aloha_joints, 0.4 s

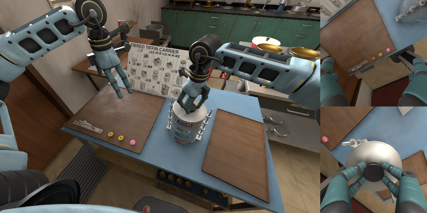R joints 103 14 -95 81 -78 90 -71, 484 -3 214, 0 0 -100, 74 -67 0, 31, tips 20 -23 130, 19 24 131, -19 26 131, -19 -26 131. L joints 108 63 -86 104 -77 107 -81, 444 290 293, 0 0 -100, -57 -82 0, 112, tips 19 86 119, 19 -86 119, -19 -86 119, -19 87 119. Torso joints 664. Base. Head 16 48. Camera 130 23 582, 64 18 -75, 27 -96 0
[1.878, 1.099, -1.497, 1.819, -1.345, 1.868, -1.419, 1.00, 0.019, 0.086, 0.119, 0.019, -0.086, 0.119, -0.019, -0.086, 0.119, -0.019, 0.087, 0.119, 1.790, 0.237, -1.656, 1.417, -1.357, 1.570, -1.232, 0.28, 0.020, -0.023, 0.130, 0.019, 0.024, 0.131, -0.019, 0.026, 0.131, -0.019, -0.026, 0.131, 0.664, 0.000, 0.000, 0.000, 0.276, 0.839]

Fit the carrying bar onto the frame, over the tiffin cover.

[1.878, 1.099, -1.497, 1.819, -1.345, 1.868, -1.419, 1.00, 0.019, 0.086, 0.119, 0.019, -0.085, 0.120, -0.019, -0.086, 0.120, -0.019, 0.086, 0.120, 1.790, 0.238, -1.656, 1.415, -1.357, 1.571, -1.234, 0.44, 0.019, -0.033, 0.131, 0.019, 0.032, 0.131, -0.019, 0.033, 0.131, -0.019, -0.033, 0.131, 0.664, 0.000, 0.000, 0.001, 0.275, 0.839]
